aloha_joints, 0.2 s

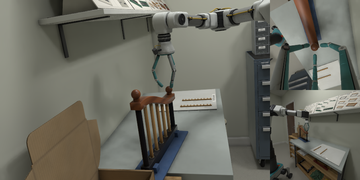R joints 56 81 -52 117 85 -96 116, 464 -470 263, 3 -1 -100, 15 -99 2, 46, tips 0 -29 199, 25 14 199, -25 15 199. Torso joints 461. Base. Camera 824 637 560, -17 -95 -25, -97 21 -14
[0.980, 1.406, -0.905, 2.043, 1.488, -1.667, 2.021, 0.26, 0.000, -0.029, 0.199, 0.025, 0.014, 0.199, -0.025, 0.015, 0.199, 0.461, 0.000, 0.000, 0.000]

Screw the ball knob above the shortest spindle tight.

[1.028, 1.473, -0.848, 2.185, 1.444, -1.684, 2.093, 0.26, 0.000, -0.030, 0.199, 0.025, 0.014, 0.199, -0.025, 0.014, 0.199, 0.461, 0.000, 0.000, 0.000]
